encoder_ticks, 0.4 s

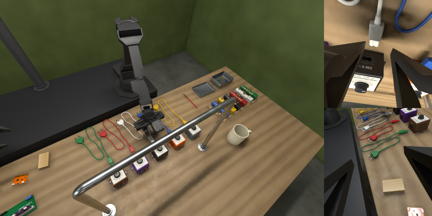R joints 50 -16 139 101 25 61, 246 -118 216, 20 88 -43, 98 -18 8, 66. L joints 13 8 124 -8 31 18, 437 397 54, 30 0 -95, 3 100 1, 34. Camera 763 170 782, -47 40 -79, 56 82 8
2616,1863,3630,3193,2333,2737,66,2198,2139,3457,1957,2404,2247,34

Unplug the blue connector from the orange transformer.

2616,1863,3630,3193,2333,2737,66,2039,2104,3456,2061,2410,2018,52
